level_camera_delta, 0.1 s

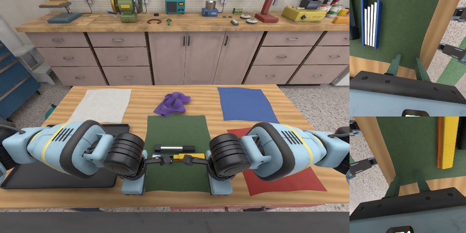R 120 484 134, 1 100 1, 0 -1 100, 40. L -107 484 134, 1 100 0, -1 0 -100, 38. Base. Head 0 49. Camera 1358, 0 75 66, 100 0 0

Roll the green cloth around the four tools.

R501503500500500500501 L500503499500500500500 B500500500
